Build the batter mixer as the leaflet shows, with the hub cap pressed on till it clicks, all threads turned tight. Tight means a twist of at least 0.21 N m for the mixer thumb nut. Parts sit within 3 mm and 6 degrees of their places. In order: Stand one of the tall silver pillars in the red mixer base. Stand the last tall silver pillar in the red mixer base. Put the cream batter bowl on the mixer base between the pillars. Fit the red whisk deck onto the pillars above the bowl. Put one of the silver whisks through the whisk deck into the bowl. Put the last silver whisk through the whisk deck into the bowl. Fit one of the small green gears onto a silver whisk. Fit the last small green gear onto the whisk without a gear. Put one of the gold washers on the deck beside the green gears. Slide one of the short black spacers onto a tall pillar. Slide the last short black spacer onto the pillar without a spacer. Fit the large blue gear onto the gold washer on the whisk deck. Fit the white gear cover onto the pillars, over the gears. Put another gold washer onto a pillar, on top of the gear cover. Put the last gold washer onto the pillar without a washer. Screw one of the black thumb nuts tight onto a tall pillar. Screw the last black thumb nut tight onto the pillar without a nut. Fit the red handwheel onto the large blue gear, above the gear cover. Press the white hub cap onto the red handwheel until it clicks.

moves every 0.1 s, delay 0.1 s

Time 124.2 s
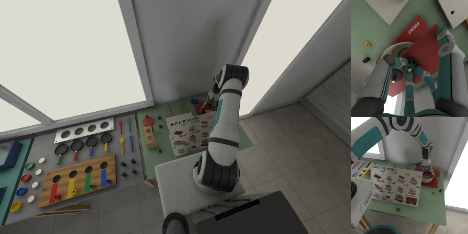C556 R579714426502600500485501599025t500480646i590471645m512517646r488516646l400467640e557585351

R500491498t500496500m503503500r497503500
R500480498t500491500i510497495m505507500r495507500l495498496
R501465496i513496492r495508500l491497493
R501454494500501500500i513496492r496506500l493498494
R503450491i509497494m501502501l495499496
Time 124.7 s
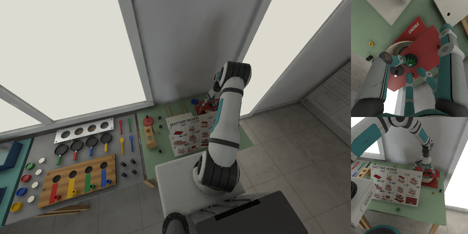C556 R579704425502600500485500599041t500471646i599468640m517523646r483523646l396466637e556576347

R504451487i509497492l495499495
R505454482499501500500i505498495l494498494
R506459477499502501500i504498496
R507465473500503501500l496499497
R508469468500503501500
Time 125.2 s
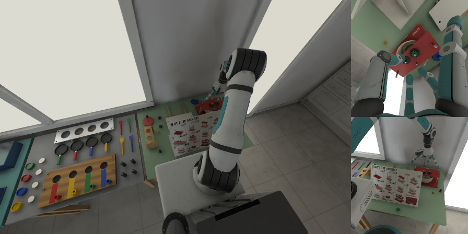C556 R582680417501600500488500599044t500470646i606466636m517524647r482525646l389464630e556558335

R508475463500503501500
R507482459500503501500
R506489455500504500500
R504494452499504500500
R501499449499504500500
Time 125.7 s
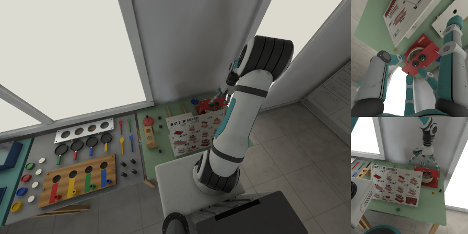C556 R585670396500600501495499600044t500470646i606465636m517524647r482525646l387464629e555545319

R499504447499505500500
R496508446500505500500
R494512447500504500500
R491516448499504500500
R488519450499505500500
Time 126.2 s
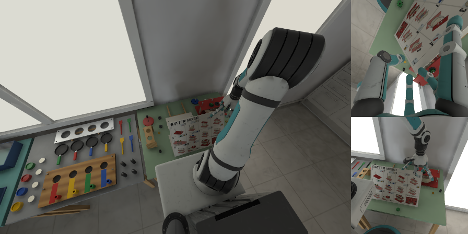C556 R584674369500600501503499600044t500470646i606465636m517524647r482525646l387464629e552537305

R486522453500505500500
R485526456500504500500
R484530460499503500500
R484533464499503500500
R485537468500503500500
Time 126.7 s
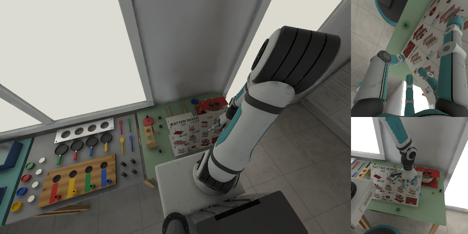C556 R576688346500600500510500599044t500470646i606465635m517524647r482525646l387464629e553536304

R486540471500503500500
R487543475
R488546480500502500500
R490548484
R492550487500501500500
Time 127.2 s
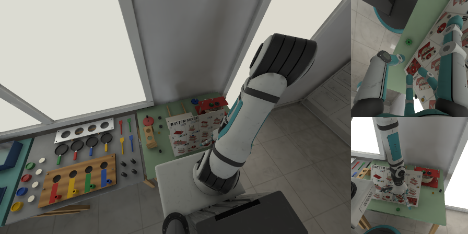C556 R568711332500600500515500599044t500470646i606465635m517524647r482525646l387464629e563550323

R495551491500501500500
R496549494
R498539496
R499528497
R500515498
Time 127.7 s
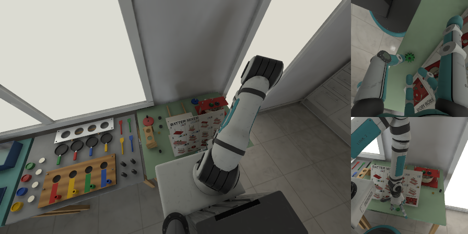C556 R566736328500600500516500599044t500470646i606465635m517524647r482525646l387464629e572573339

R500505499
hold
hold
R500504500
R500510501
